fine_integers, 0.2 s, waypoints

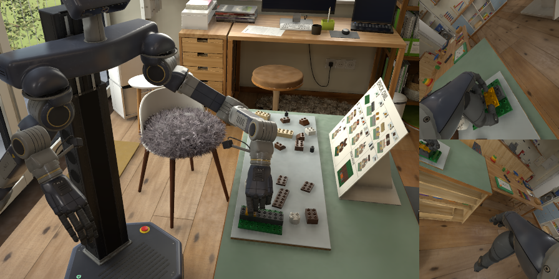R 335 -329 894, 0 0 -100, 100 1 0, 96, tips 15 -12 123, 21 106 124, 4 106 125, -13 107 122, -28 104 102. L 578 87 805, 0 1 -100, -53 85 1, 20, tips 17 -22 107, 17 -70 108, 6 -43 69, -10 -40 61, -21 -40 55. Base. Camera 1083 -692 1601, -56 65 -51, 76 65 0
33484,-32923,89449,-22124,-22289,21,9600,1495,-1203,12306,2111,10564,12424,396,10632,12533,-1254,10668,12163,-2814,10436,10223,57808,8745,80462,8597,-30208,-102,1994,1690,-2175,10659,1699,-7006,10793,632,-4333,6920,-979,-4026,6080,-2093,-3991,5498,0,0,0

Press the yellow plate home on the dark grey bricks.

33470,-32880,89468,-22205,-22198,5,9600,1492,-1200,12307,2112,10562,12425,393,10631,12533,-1256,10666,12164,-2815,10434,10224,57845,8748,80709,8523,-30225,-160,1592,1590,-2375,10559,1699,-6706,10693,633,-4436,6681,-979,-4126,5880,-2093,-4091,5298,-5,-38,-11
